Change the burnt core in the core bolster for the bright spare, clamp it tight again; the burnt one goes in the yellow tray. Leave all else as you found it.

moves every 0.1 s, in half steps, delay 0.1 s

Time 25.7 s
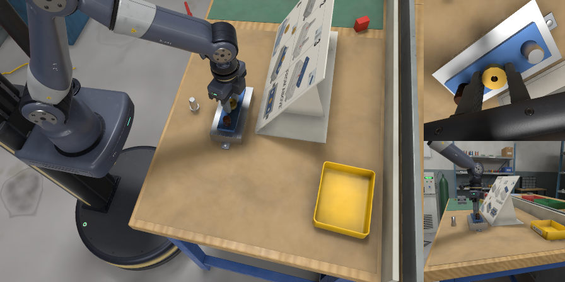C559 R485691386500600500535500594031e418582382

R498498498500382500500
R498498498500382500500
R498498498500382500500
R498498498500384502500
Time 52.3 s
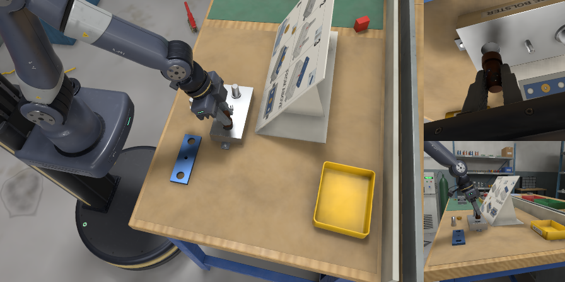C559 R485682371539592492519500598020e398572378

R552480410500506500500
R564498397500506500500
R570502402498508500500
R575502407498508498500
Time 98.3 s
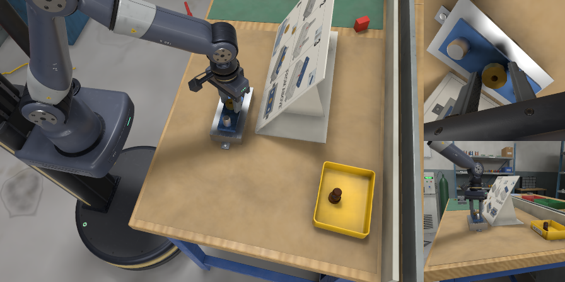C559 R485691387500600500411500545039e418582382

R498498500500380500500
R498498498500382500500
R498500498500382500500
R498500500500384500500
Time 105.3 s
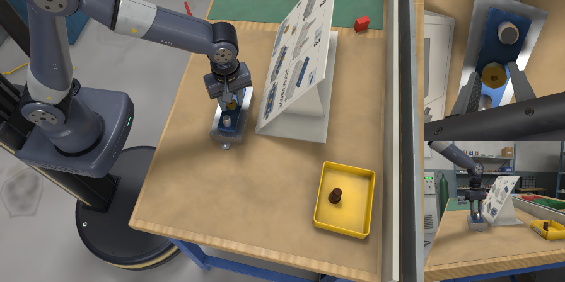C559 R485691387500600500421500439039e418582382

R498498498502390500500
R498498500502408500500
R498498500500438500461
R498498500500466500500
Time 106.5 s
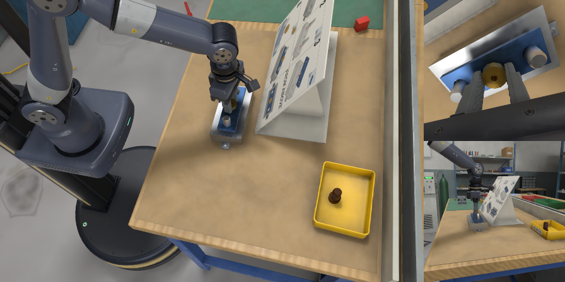C559 R485691387500600500430500429030e418582382

R498500500500616500500
R498500500500616500500
R498500500500618500500
R498500500498618500500
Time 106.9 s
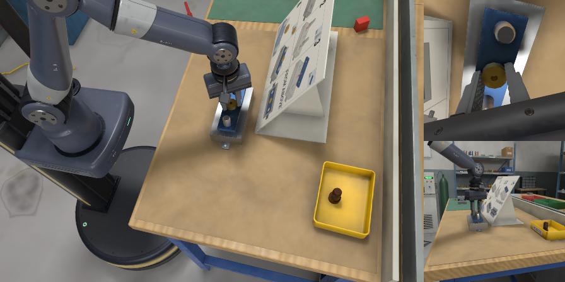C559 R486691387500600500400500498030e418582382

R498500500498618500500
R498500500500616500500
R498500500500616500500
R498500500498618500500
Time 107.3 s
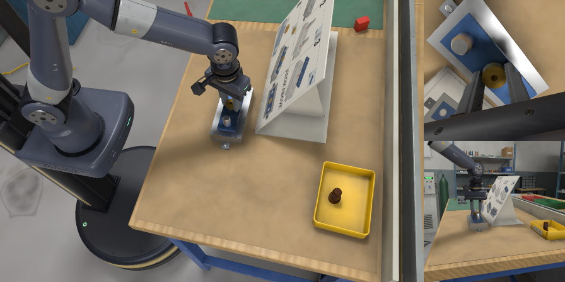C559 R486691387500600500445500584030e418582382

R498500500498616500500
R498500500498618500500
R498500500498618500500
R498500500498618500500
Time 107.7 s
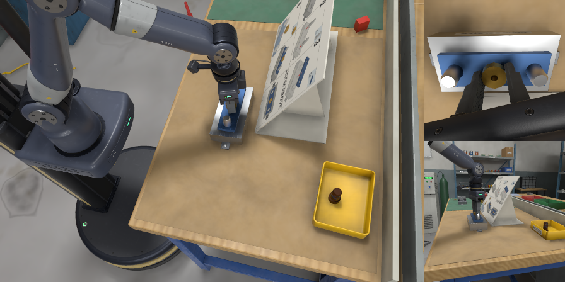C559 R486691386500600500519500598030e418582382

R498500500498620500500
R498500500498618500500
R498500500498618500500
R498500500498616500500
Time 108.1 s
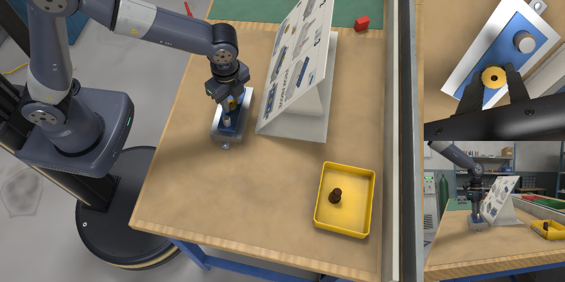C559 R486691386500600500593500536030e418582382

R498500500500618500500
R498500500500620500500
R498500500500616500500
R498500500500616500500
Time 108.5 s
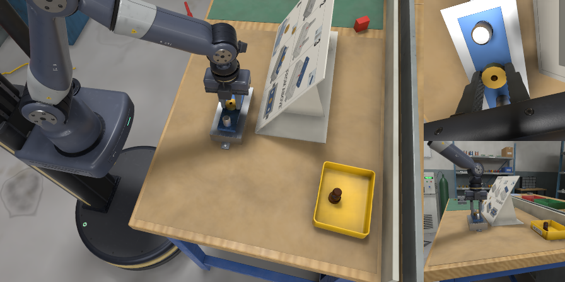C559 R486691386500600500591500458030e418582382

R498500500500612500500
R498500500500590500500
R498500500500566500510
R498500500500534500509
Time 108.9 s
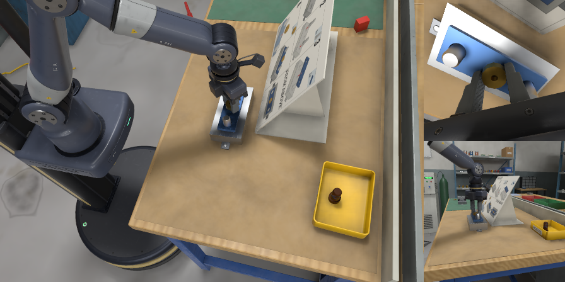C559 R485691386500600500544500410034e418582382

hold
hold
hold
hold
R500498500500450500500
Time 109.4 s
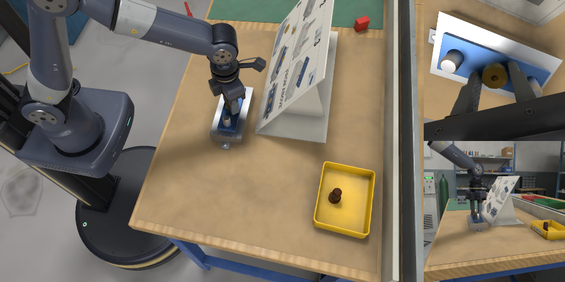C559 R485691387500600500540500408039e418582382

R500498500500400500500
R498498500500384500500
R498498498500382500500
R498498498500382500500
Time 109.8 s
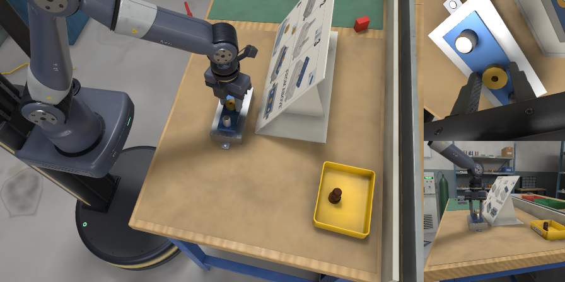C559 R486691387500600500597500477039e418582382

R498500498500384500500
R498500500500384500500
R498498500502382500500
R498498500502382500500
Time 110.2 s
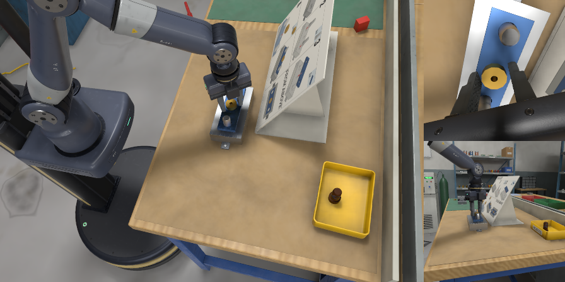C559 R486691387500600500586500552039e418582382

R498498498500380500500
R498500500500382500500
R498500500500384500500
R498498500500380500500
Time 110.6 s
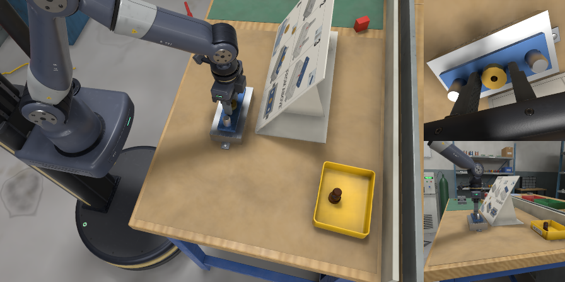C559 R486691387500600500501500600039e418582382

R498498498500382500500
R498498498500384500500
R498500500500382500500
R498498500500382500500
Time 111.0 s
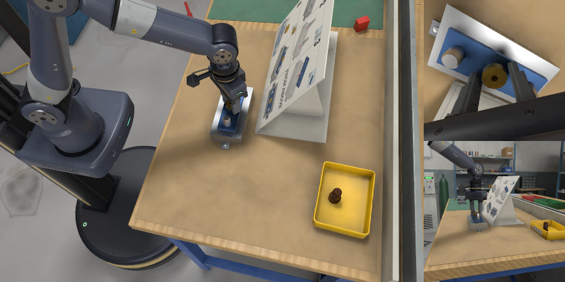C559 R486691387500600500430500572039e418582382

R498498500500384500500
R498498498500382500500
R498500498500382500500
R498500500500382500500
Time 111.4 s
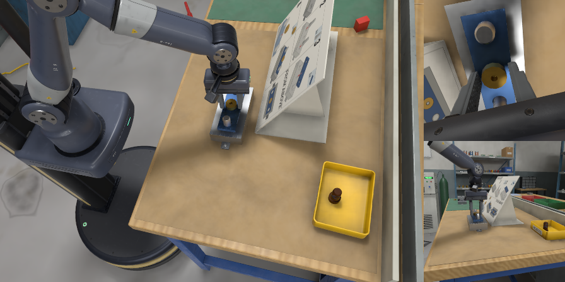C559 R486691386500600500400500491039e418582382

R498498500500382500500
R498498500500382500500
R498498498500386500500
R498498498500408500500
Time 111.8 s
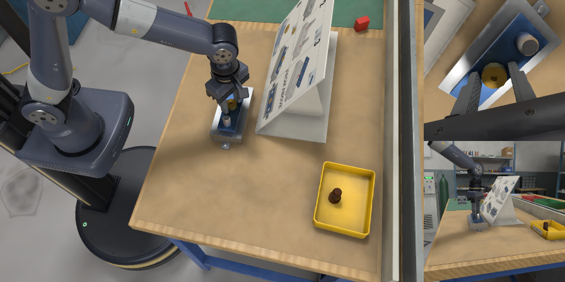C559 R485691387500600500444500417039e418582382

R498498500500436500461
R498498500500466500500
hold
hold
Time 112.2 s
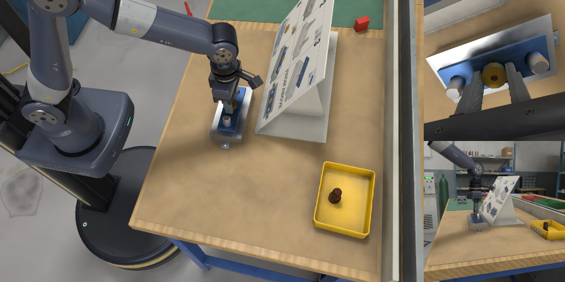C559 R485691386500600499472499404031e418582382

hold
hold
R500500500500548500500
R500500500500594498500
R500500500500608498500
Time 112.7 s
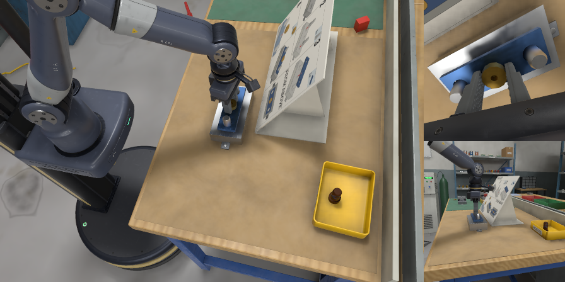C559 R485691387500600500432500426031e418582382

R498500500500612498500
R498500498500608498500
R498500498500610498500
R498500498500612498500
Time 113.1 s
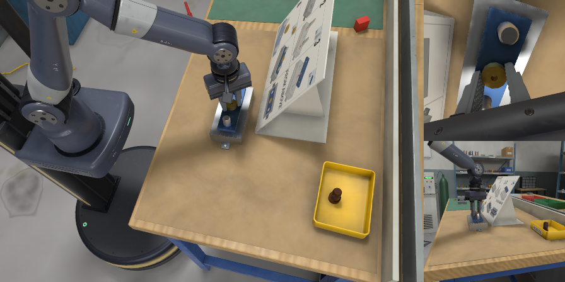C559 R486691387500600500400500491031e418582382

R498500498500610498500
R498500498500612498500
R498500500500612500500
R498500500498610500500
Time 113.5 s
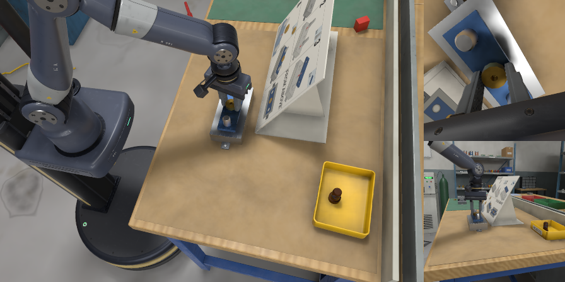C559 R486691387500600500427499568031e418582382

R498500500498610500500
R498500500498610500500
R498500500498608500500
R498500500498610500500
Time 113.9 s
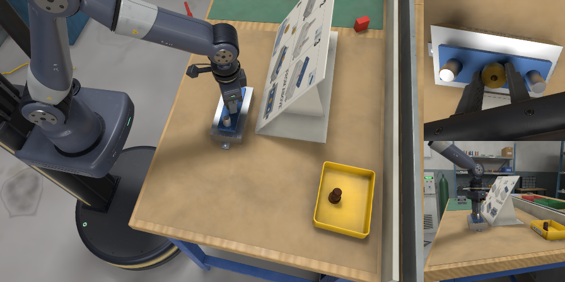C559 R486691386500600500501500600031e418582382

R498500500498610500500
R498500500498598500500
R498500500498582500500
R498500500498570500500
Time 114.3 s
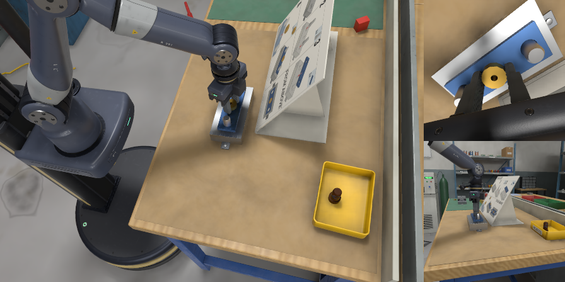C559 R486691386500600501568500573031e418582382

R498500500498558500500
R498500500498550500500
R498500500500544500500
R498500500500540500500
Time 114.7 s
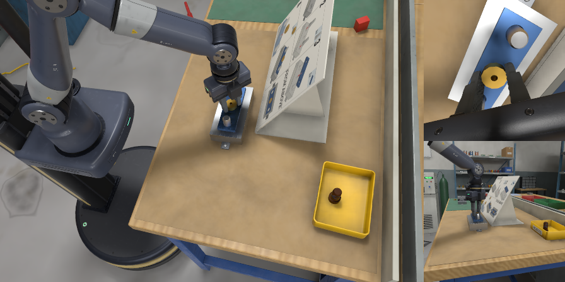C559 R486691386500600500593500538031e418582382

R498500500500542500500
R498500502500542500500
R498500502500542500500
R498500502500542500500
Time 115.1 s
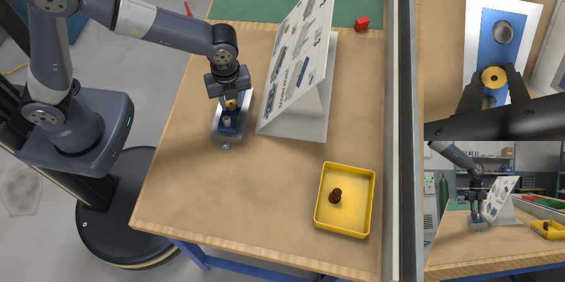C559 R486691386500600500600500508031e418582382

R498500500500542500500
R498500500500542500500
R498500500500540500500
R498500500500532500500
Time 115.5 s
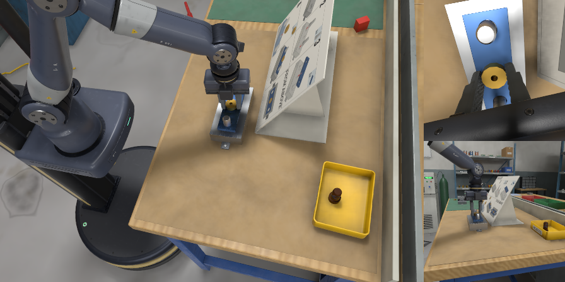C559 R486691387500600500598500478031e418582382

R498498500500522500500
R498498500500516500500
R498498500500514500500
R498498500500514500500
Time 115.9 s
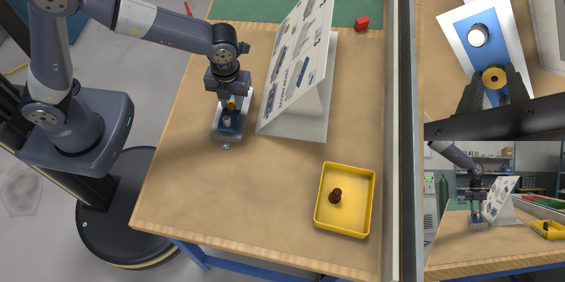C559 R486691387500600500595500469030e418582382

R498498498500516500500
R498498498500516500500
R498498498500516500500
R498498500500516500500
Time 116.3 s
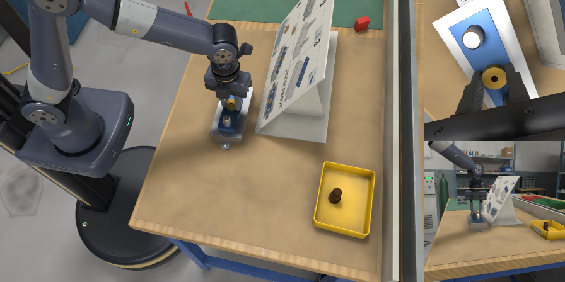C559 R486691387500600500591500458030e418582382

R498498500500518500500
R498498500500518500500
R498498500500496500500
hold
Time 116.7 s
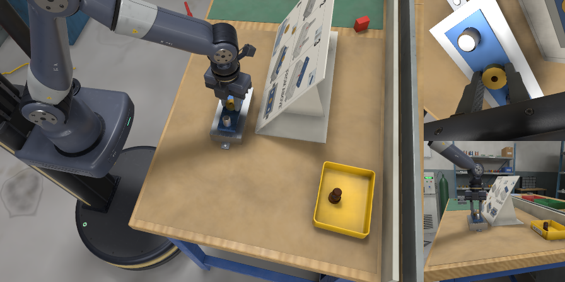C559 R486691387500600500589500455030e418582382

hold
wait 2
R498498500500498500516
R498494500
R498468500
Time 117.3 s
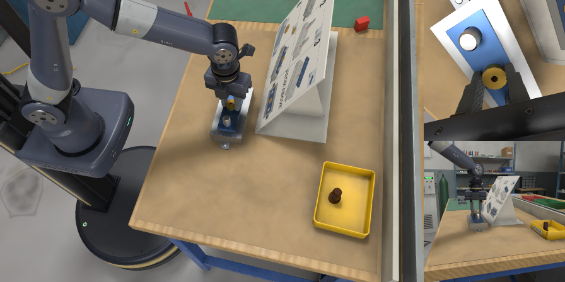C559 R486691387500600500590500455040e418582382

R496440497500496500500
R480422497500484500500
R464420496500466500500
R446442497500440500500
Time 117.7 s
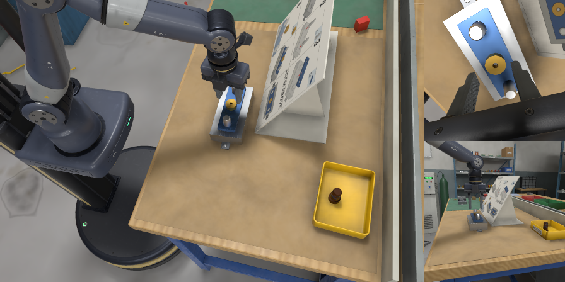C559 R482676386500600500595500468046e408576382

R432468496500416500500
R422482495502404500500
R424486493502408502500
R438490495500424502500
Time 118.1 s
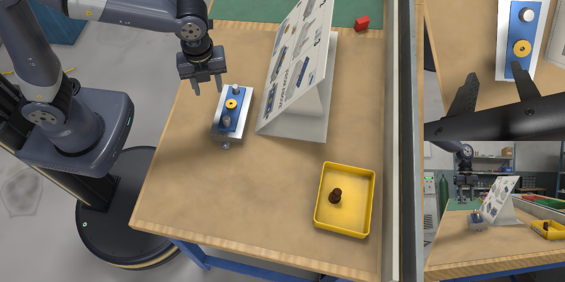C559 R468671385501600500597499525046e393570381

R456492496500448500500
R476496498500472500500
hold
hold
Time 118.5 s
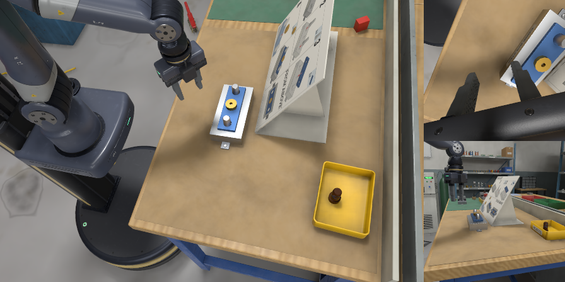C559 R460670385501600500583499556046e387569380

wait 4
R498500498
hold
hold
R500498498
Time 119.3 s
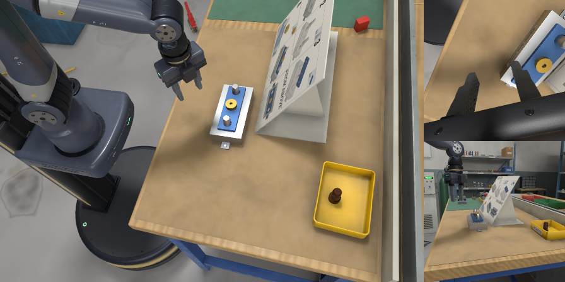C559 R460670385500600500583500556046e387569380

hold
hold
hold
hold
hold
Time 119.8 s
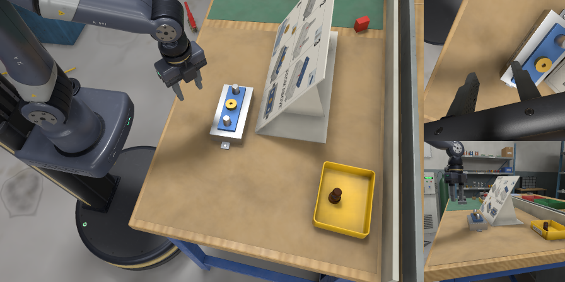C559 R461670385500600500583500556046e387569380

hold
hold
hold
hold
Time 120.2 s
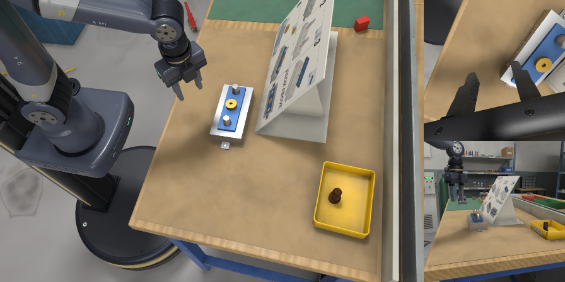C559 R461670385500600500583500556046e387569380

done
